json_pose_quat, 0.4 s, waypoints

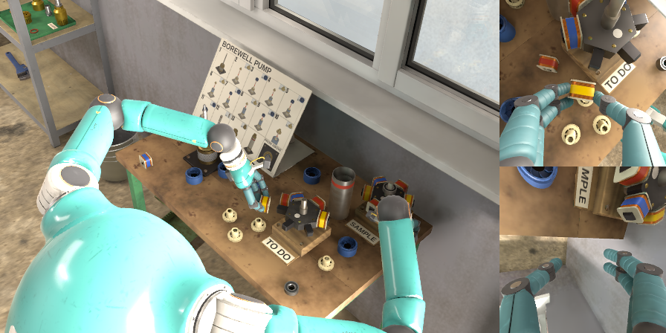R 633 -289 847, 45 -2 -89, 89 6 45, 62, tips 0 -40 145, 12 39 147, -12 39 147. L 521 79 845, 22 -38 -90, -81 -59 5, 27, tips 0 22 144, 12 -24 146, -12 -21 146. Base. Camera -321 -591 1960, 56 48 -67, 65 -76 0
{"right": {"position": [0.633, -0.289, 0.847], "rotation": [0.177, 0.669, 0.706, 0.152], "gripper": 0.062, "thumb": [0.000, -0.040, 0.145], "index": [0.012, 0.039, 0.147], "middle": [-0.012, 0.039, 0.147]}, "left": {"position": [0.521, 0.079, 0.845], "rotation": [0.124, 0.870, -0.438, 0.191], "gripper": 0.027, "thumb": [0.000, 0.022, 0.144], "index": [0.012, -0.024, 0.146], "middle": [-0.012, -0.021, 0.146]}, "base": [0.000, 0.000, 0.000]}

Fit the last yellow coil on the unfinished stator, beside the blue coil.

{"right": {"thumb": [0.000, -0.039, 0.145], "index": [0.012, 0.040, 0.147]}, "left": {"position": [0.523, 0.062, 0.846], "rotation": [0.138, 0.829, -0.500, 0.212], "gripper": 0.013, "thumb": [0.000, 0.000, 0.135], "index": [0.012, -0.002, 0.138], "middle": [-0.012, -0.003, 0.139]}}
